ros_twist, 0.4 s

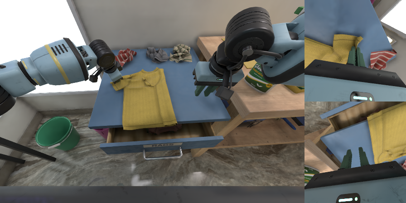R 486 -173 265, 21 2 -98, 1 100 2, 22. L 683 185 150, 40 3 -92, 75 56 34, 3. Base. Head 0 52. Camera 208 0 568, 62 0 -79, 0 -100 0

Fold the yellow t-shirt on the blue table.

right_twist: {linear: {x: 0.000, y: 0.000, z: 0.000}, angular: {x: 0.00, y: 0.00, z: 0.00}}
right_gripper: {position: 0.022}
left_twist: {linear: {x: 0.007, y: -0.005, z: 0.020}, angular: {x: -0.07, y: 0.00, z: 0.15}}
left_gripper: {position: 0.000}
cmd_vel: {linear: {x: 0.000, y: 0.000}, angular: {z: 0.000}}
head: {pan: 0.00, tilt: 0.00}
